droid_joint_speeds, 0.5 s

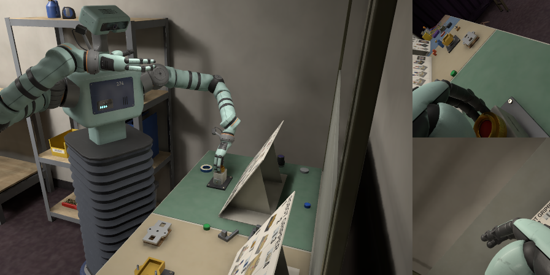R joints 69 64 -27 104 -89 47 -96, 492 -93 1446, -10 99 5, 97 10 -22, 81, tips 13 -10 103, 18 89 104, 3 90 105. L joints 30 78 -52 105 112 -45 -32, 400 309 925, 0 2 -100, -48 88 2, 32, tips 14 -17 104, 20 -61 105, 5 -62 105. Torso joints 350. Base. Camera 1325 -565 1589, -70 60 -38, 65 76 0

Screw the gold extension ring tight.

[-0.01, 0.01, 0.01, 0.01, 0.00, 0.00, 0.01, 0.00, 0.000, 0.000, 0.000, 0.000, 0.000, 0.000, 0.000, 0.000, 0.000, 0.22, -0.28, 0.02, -0.45, 0.68, -1.05, -0.90, 0.81, -0.003, -0.008, -0.006, -0.001, 0.006, -0.002, 0.000, 0.003, -0.001, 0.000, 0.000, 0.000, 0.000]
